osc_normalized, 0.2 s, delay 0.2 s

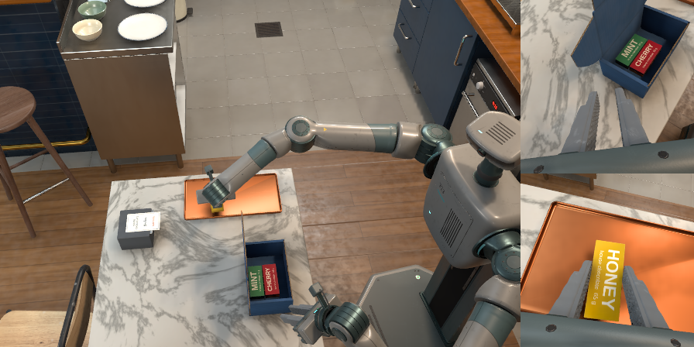R 781 -408 39, -4 -59 -81, -100 7 0, 44. L 668 171 203, 35 -53 -77, -83 -55 0, 24. Base. Camera 870 715 1439, -15 -64 -75, -97 23 -1

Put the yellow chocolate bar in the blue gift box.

[-0.163, 0.048, 0.087, 0.003, 0.006, 0.225, 0.36, -0.002, 0.001, 0.001, 0.000, 0.000, 0.000, 0.63, 0.000, 0.000, 0.000]
